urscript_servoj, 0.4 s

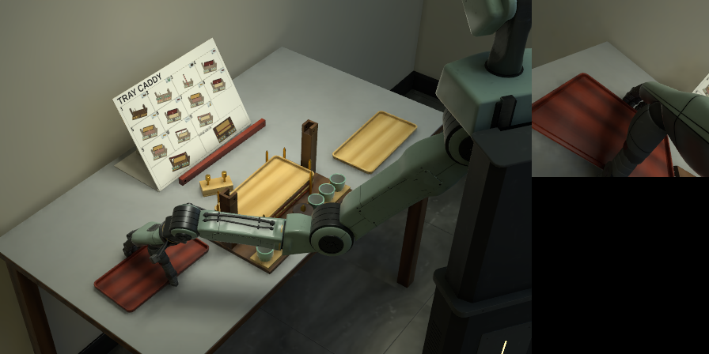R joints -66 36 58 -23 -62 39, 428 645 12, 3 2 -100, 84 54 4, 115, tips 20 -30 139, 27 135 143, 6 133 147, -16 132 143. Torso joints 645. Base. Camera -1003 774 1524, 72 -23 -65, -30 -95 0
servoj([-1.1515, 0.6197, 1.0201, -0.4014, -1.0774, 0.6726])
rq_move(0)
set_thumb([0.020, -0.030, 0.139])
set_index([0.027, 0.135, 0.143])
set_middle([0.006, 0.133, 0.147])
set_ring([-0.016, 0.132, 0.143])
set_torso([0.645])
set_base([0.000, 0.000, 0.0000])

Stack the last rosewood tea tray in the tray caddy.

servoj([-1.1513, 0.6218, 1.0106, -0.3977, -1.0778, 0.6736])
set_thumb([0.020, -0.009, 0.145])
set_index([0.027, 0.119, 0.149])
set_middle([0.006, 0.125, 0.148])
set_ring([-0.016, 0.128, 0.144])
set_base([0.000, 0.000, 0.0003])
